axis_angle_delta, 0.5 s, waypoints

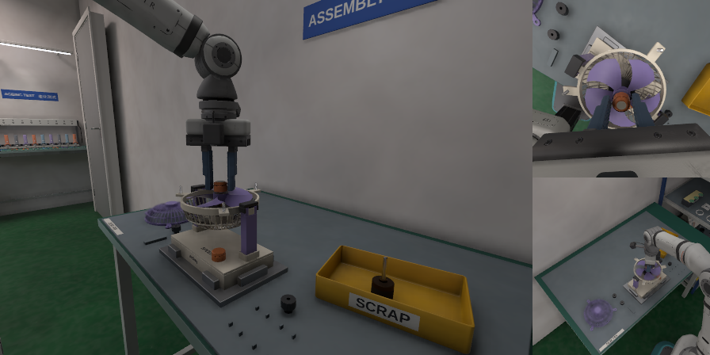R 467 -254 166, -1 0 -100, 44 -90 -1, 32. Base. Camera 98 -593 275, 83 53 -19, 54 -84 1

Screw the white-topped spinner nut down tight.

position: 0.0 0.0 0.0; rotation: 0.01 0.00 1.00 69.6
